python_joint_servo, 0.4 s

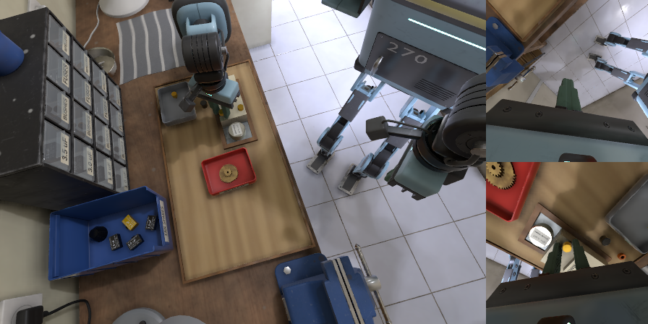R joints 110 69 -84 112 -91 92 -151, 454 -365 959, 1 0 -100, 23 -97 0, 22. L joints 129 23 -84 105 106 -98 -3, 426 55 1086, 1 0 -100, -100 -4 -1, 0. Torso joints 426. Base. Camera 670 -50 1532, -22 -28 -93, -61 78 -9
right.servo_j([1.928, 1.202, -1.464, 1.951, -1.586, 1.608, -2.628])
right.gripper.move(0.022)
left.servo_j([2.259, 0.395, -1.465, 1.831, 1.853, -1.708, -0.060])
left.gripper.move(0.000)
torso.move(0.426)
base.move(0.000, 0.000, 0.000)

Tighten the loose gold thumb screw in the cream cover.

right.servo_j([1.932, 1.202, -1.463, 1.949, -1.581, 1.610, -1.715])
right.gripper.move(0.012)
left.servo_j([2.261, 0.396, -1.464, 1.831, 1.854, -1.709, -0.060])
torso.move(0.425)
